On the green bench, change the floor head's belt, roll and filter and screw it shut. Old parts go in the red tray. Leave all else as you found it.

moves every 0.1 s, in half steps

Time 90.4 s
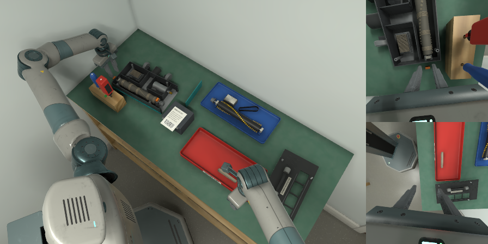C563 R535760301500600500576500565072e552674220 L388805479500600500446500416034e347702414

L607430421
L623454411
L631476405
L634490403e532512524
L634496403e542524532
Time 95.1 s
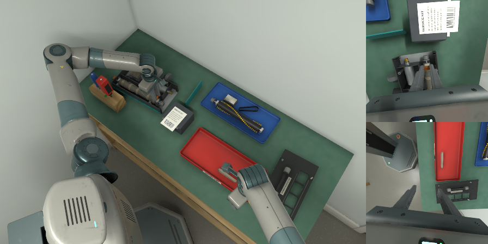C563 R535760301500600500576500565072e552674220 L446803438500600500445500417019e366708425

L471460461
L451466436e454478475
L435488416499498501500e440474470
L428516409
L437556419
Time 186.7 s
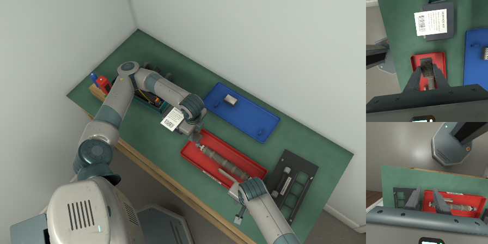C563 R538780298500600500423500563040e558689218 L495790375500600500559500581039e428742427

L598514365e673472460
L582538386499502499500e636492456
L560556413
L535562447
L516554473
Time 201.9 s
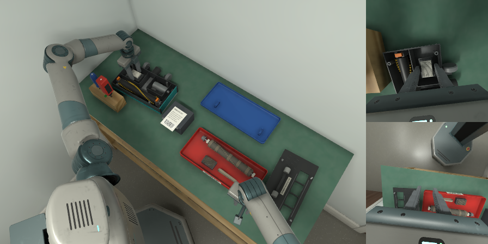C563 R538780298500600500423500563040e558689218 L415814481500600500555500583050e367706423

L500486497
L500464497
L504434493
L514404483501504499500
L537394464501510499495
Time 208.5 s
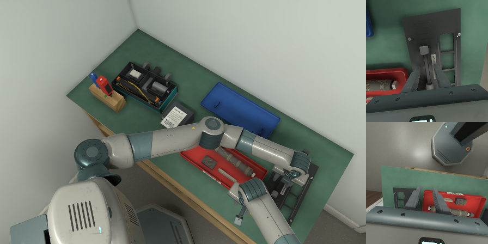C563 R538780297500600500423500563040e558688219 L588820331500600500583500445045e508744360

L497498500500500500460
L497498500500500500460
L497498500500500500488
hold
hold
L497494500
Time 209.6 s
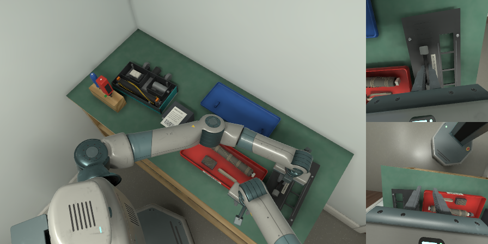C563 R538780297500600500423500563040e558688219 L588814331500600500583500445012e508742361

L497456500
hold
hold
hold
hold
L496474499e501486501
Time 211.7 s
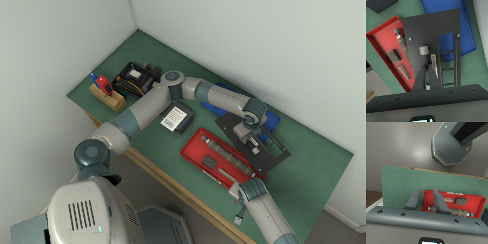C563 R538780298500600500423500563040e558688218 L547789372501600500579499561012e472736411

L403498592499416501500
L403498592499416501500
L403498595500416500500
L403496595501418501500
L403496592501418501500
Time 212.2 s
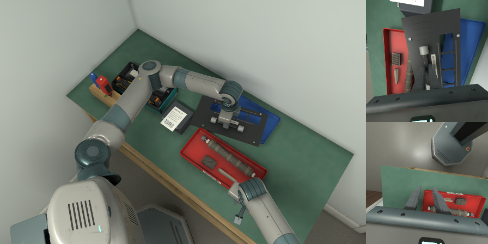C563 R538780298500600500423500563040e558688219 L528790391501600499532500595012e449736423

L403496592500418503500
L403496592499418501500
L404496594500418500500
L404496594501418501500e389470524
L403496592501418501500
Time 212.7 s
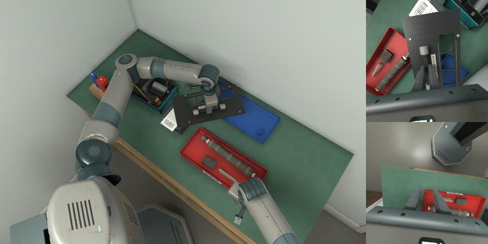C563 R537780298500600500423500563040e558688218 L509790410501600499475501597012e426732430

L404496591501418501500
L404496591501418501500
L404496594501418501500
L403496592501418501500
L404496594500418500500
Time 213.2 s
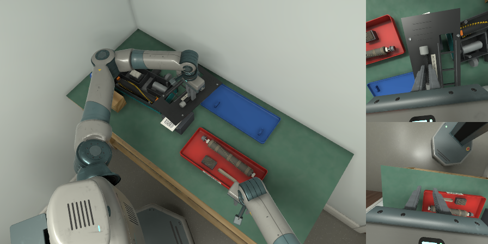C563 R538780298500600500423500563040e558689218 L490790429500600499426501567012e404725431

L404494594500418500500
L404494594500418500500
L403494592501418501500
L403496592501418501500
L403496592501418501500
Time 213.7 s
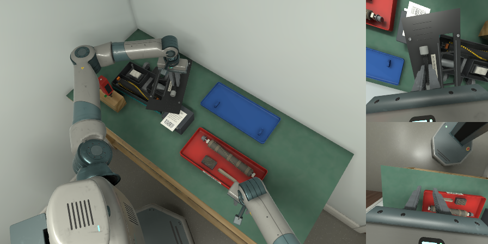C563 R537780298500600500423500563040e558689218 L470790449501600499401501516012e387717430

L403496592501418501500
L403496592501418501500
L404496594501418501500
L403496592501416501500
L404494594501416501500
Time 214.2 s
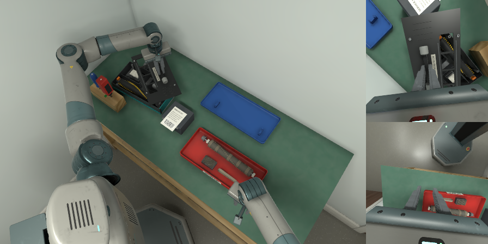C563 R537780298500600500423500563040e558689218 L451790468500600499409500459012e377710427

L404498591501418501500
L410506585501426501500
L421518574501434501500
L444526552501454501500
L467530529501472501500
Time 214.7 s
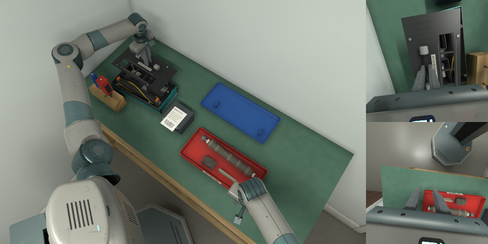C563 R537780298500600500423500563040e558689218 L435793484500600499441499420012e375709426

L486522511
hold
L497502497
hold
hold
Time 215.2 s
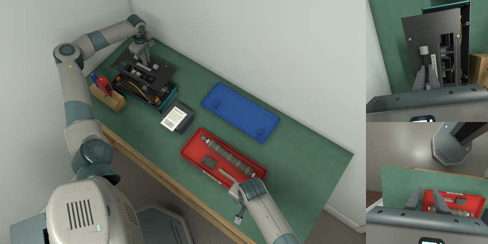C563 R538780298500600500423500563040e558689218 L433796486500600499445499417012e375709426

hold
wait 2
L500494494
L501494493499500499500
hold
hold
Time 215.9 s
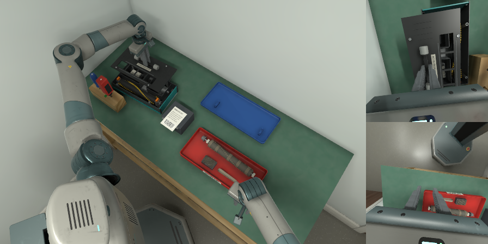C563 R538780298500600500423500563040e558689218 L433796486500600499445499417012e375709426

hold
L497496477
L495496458503498500500
L494496433
L494498419
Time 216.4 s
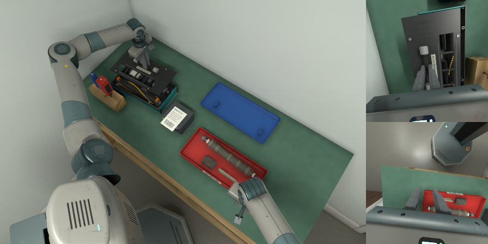C563 R538780298500600500423500563040e558689218 L433796479500600501445501416012e372706425

L492508418
L494520428
L496530450500500500500
L497532475
L500522489
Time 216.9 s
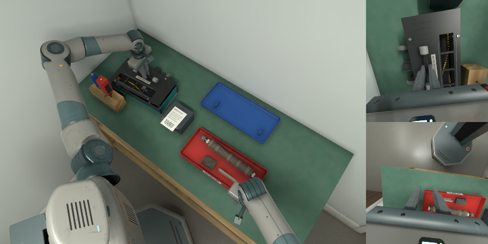C563 R538780298500600500423500563040e558689218 L432801469500600501446501416012e367701422

L499512496
L499510496
L499512496
L499510496
hold
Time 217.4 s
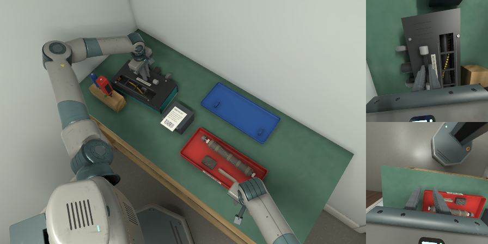C563 R537780298500600500423500563040e558689218 L432805468500600501445501416012e368702423

hold
hold
hold
L499490499
L499486499
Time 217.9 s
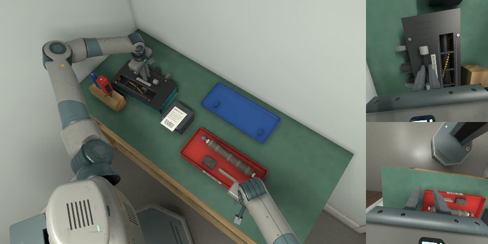C563 R538780298500600500423500563040e558689218 L432805468500600501445501416012e368702423

L499492499
L499500496
L499498496
L500490497
L499492499
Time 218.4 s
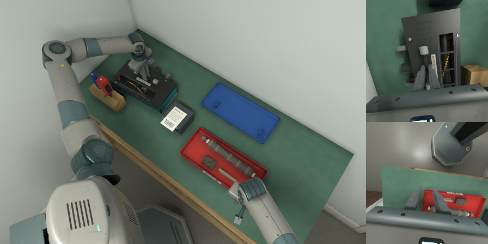C563 R538780298500600500423500563040e558689218 L432804469500600501445501416012e368702423

L499500499
L497498497
L499492496
L500494497
L500502497
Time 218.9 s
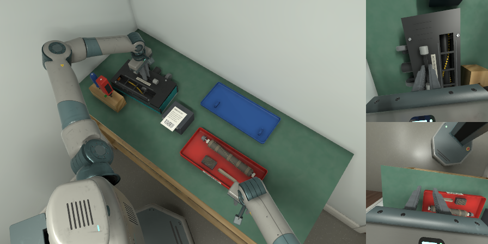C563 R538780298500600500423500563040e558689218 L432804468500600501446501416012e368702423

L500508497
L499508499
L500504497
hold
L500498497
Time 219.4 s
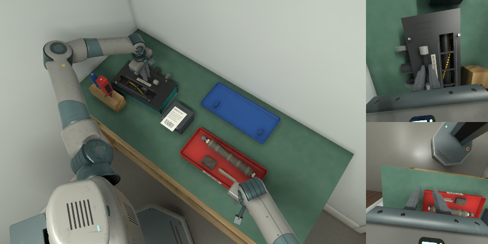C563 R538780298500600500423500563040e558689218 L432806469500600501446501416012e368703423

hold
L497498500
L497498500
L496498499
L496500496
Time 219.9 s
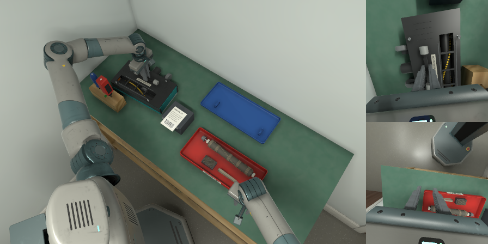C563 R538780298500600500423500563040e558689218 L432806469500600501445501416012e369703423

hold
L499500493
L501500493
L503500494
hold
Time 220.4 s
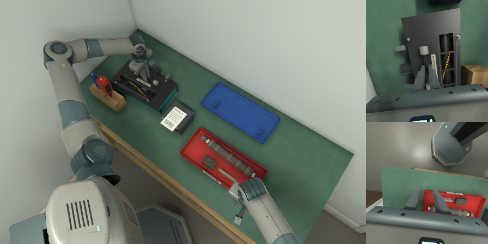C563 R537780298500600500423500563040e558689218 L432806469499600501445501416012e369703423

L500502497
hold
L500502497
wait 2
L500500497
L500496497
L500494497
L500490497
L500488497
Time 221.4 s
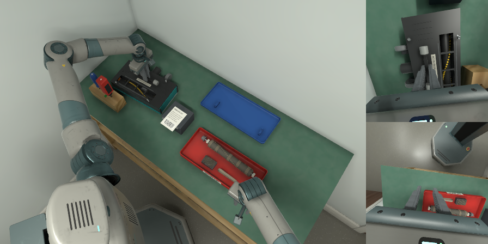C563 R538780298500600500423500563040e558689218 L432806469500600501445501416012e368703423

L500486497
L499486496e497510500
L500488497e497512500
L500490497e501508501
hold
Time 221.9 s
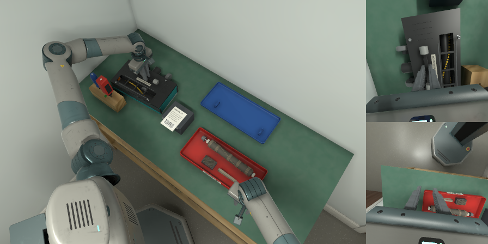C563 R538780298500600500423500563040e558689218 L432804468500600501445501416012e367703423

hold
hold
hold
L500486494501500501500
L503476494504500504500
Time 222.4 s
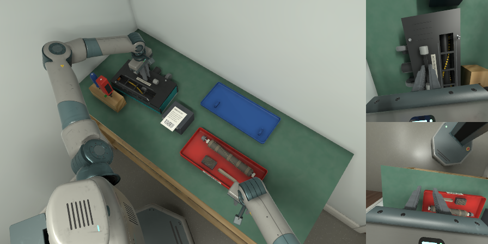C563 R537780298500600500423500563040e558689218 L432804468500600501446501416012e367703423

L504464493507500510500
L504456493511500517500
L504450493514500523500
L504446493518500527500
L509446492519500529500
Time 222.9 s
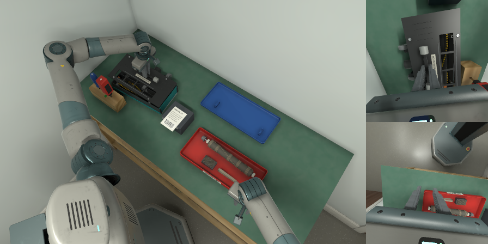C563 R538780298500600500423500563040e558689218 L433795467487599510445501416012e369703423

L510446490521500530500
L513450490519500529500
L513452490518498527500
L510460490515498524500
L509470492513500519500
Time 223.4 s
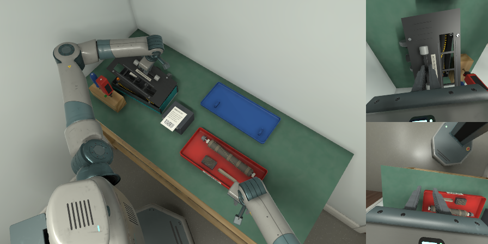C563 R538780298500600500423500563040e558689218 L436786466468592522446501416012e376709426

L504480493
hold
L499492496501500501500
hold
L500496497
hold
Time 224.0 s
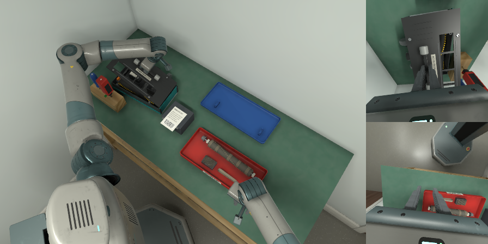C563 R537780298500600500422500563040e558689218 L436785466465591524445501416012e378711427

hold
hold
L496504499496500496500
L490514501492500489500
L487528504486500480500
L483536505483500474500
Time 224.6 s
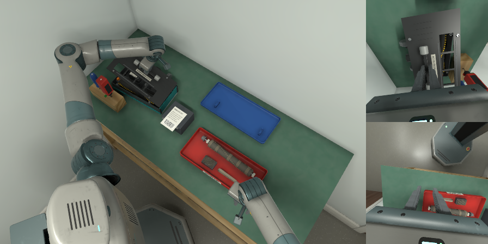C563 R538780298500600500423500563040e558689218 L436787466470593521445501416012e376709426

L484540507482500470500
L486542505482500470500
L489542506482500470500
L491540503482500470500
L493536501483500474500
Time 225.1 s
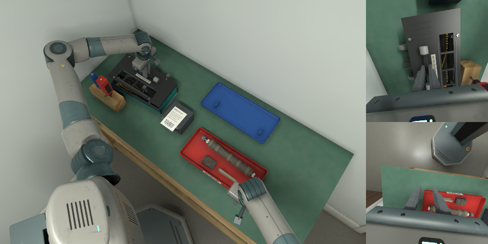C563 R537780298500600500423500563040e558689218 L433797468490599508445501416012e369703423

L494532500488500479500
L494526500490500484500
L497520500
L499514499497500494500
L500508497
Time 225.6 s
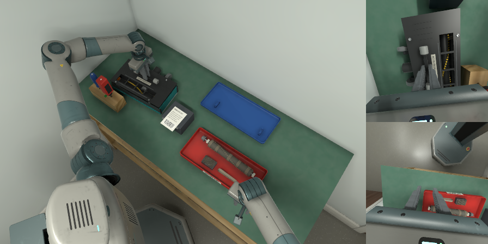C563 R537780298500600500423500563040e558689218 L433803468501600501445501416012e368702422

hold
hold
hold
L497502497
L497504497
L500498497
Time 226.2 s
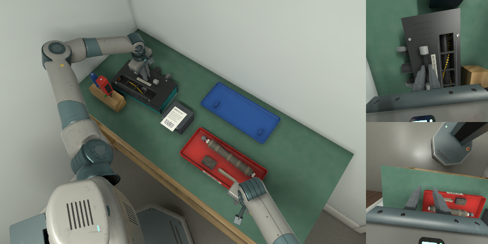C563 R538780298500600500423500563040e558689218 L432804468501600501445501416012e368702423

L500490497
L500492497
L497500497
L497498497
L497492497
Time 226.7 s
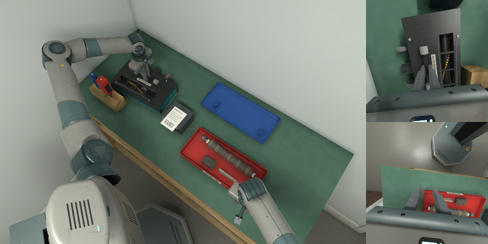C563 R537780298500600500423500563040e558689218 L433805468501600501445501416012e368702423

L500492497
L500500497
L500508497
L500508497
L500504497
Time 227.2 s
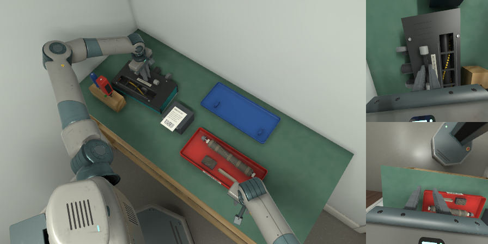C563 R538780298500600500423500563040e558689218 L433805468501600501445501416012e368702423

L501500496
L500498497
L499498499
hold
L497498500
